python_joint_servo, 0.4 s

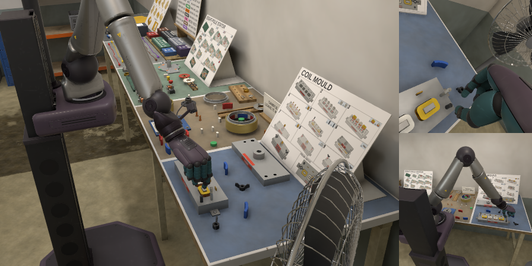R joints 65 39 -1 107 -32 -8 28, 305 -486 95, 3 -6 -100, 50 -87 7, 7, tips 15 31 125, 16 63 125, 7 42 70, -10 40 63, -21 39 57. Torso joints 694. Base. Camera 46 -1335 706, 26 85 -46, 95 -32 -4
arm.servo_j([1.136, 0.677, -0.021, 1.864, -0.565, -0.134, 0.487])
arm.gripper.move(0.007)
arm.move_thumb(0.015, 0.031, 0.125)
arm.move_index(0.016, 0.063, 0.125)
arm.move_middle(0.007, 0.042, 0.070)
arm.move_ring(-0.010, 0.040, 0.063)
arm.move_little(-0.021, 0.039, 0.057)
torso.move(0.694)
base.move(0.000, 0.000, 0.000)

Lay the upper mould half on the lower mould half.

arm.servo_j([1.168, 0.650, 0.018, 1.864, -0.583, -0.101, 0.491])
arm.gripper.move(0.008)
arm.move_thumb(0.015, 0.030, 0.124)
arm.move_middle(0.007, 0.043, 0.073)
arm.move_ring(-0.010, 0.041, 0.066)
arm.move_little(-0.021, 0.039, 0.059)
